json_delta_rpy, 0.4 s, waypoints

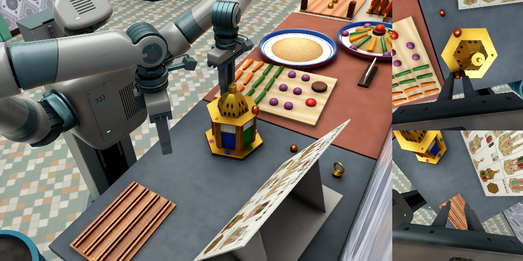R 467 -96 240, 0 0 -100, 82 -58 0, 42. L 387 254 153, 0 0 -100, 2 -100 0, 22. Base. Camera 939 -449 794, -53 52 -67, 75 66 -8

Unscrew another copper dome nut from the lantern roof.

{"right": {"position": {"x": 0.0, "y": -0.3, "z": 0.0}, "rotation": {"roll": 0.1, "pitch": 0.0, "yaw": 0.0}}, "left": {"position": {"x": -0.4, "y": -1.3, "z": 0.3}, "rotation": {"roll": -0.1, "pitch": 0.0, "yaw": -55.4}, "grip": 0.29}, "base": {"forward": -0.1, "left": 0.0, "turn_left": 0.0}}
